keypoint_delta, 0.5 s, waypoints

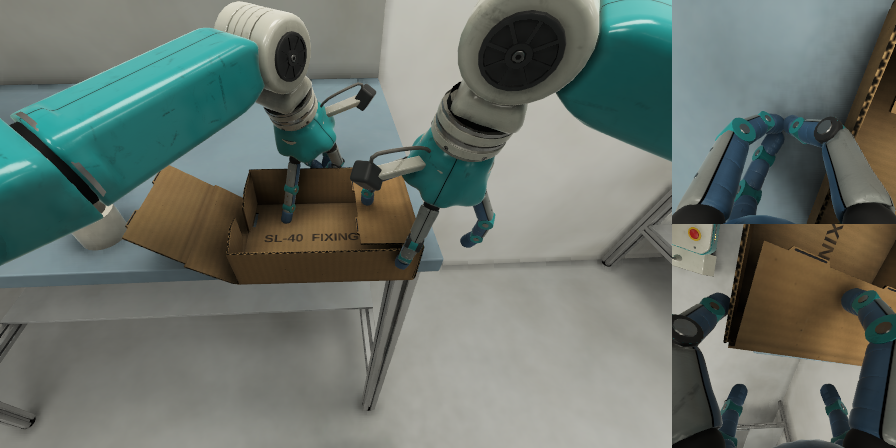R 98 259 260, -8 97 21, 42 -16 89, 106, tips 0 -60 123, 64 0 122, 0 59 123, -60 0 123. L -21 288 404, 22 90 37, 86 0 -52, 4, tips 0 8 123, 9 0 124, 0 -9 123, -101 0 103. Base. Head 0 46. Camera 325, 0 72 70, 100 0 0

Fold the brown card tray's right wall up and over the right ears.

R490538502491493490541519451t500501500i495500501m500500500r500500500 L496512495503497507503497507t500500500i499500500m500501499r502500502 E500500
